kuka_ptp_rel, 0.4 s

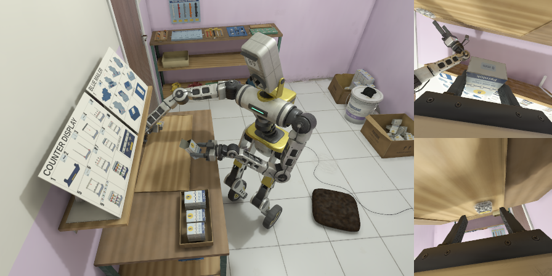R joints 85 48 -124 43 -99 99 -42, 388 -594 62, -60 -47 -64, 62 -78 0, 73. L joints 19 3 -51 110 11 -34 7, 418 -168 180, 58 -81 -8, 81 58 -1, 61. Torso joints 399. Base. Camera 965 527 1104, -49 -53 -69, -70 71 -4

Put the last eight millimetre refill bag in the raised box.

R: PTP_REL {A1 -4.31, A2 2.51, A3 -0.10, A4 -0.05, A5 -0.08, A6 -5.05, A7 0.17}
L: GRIP(59.2)
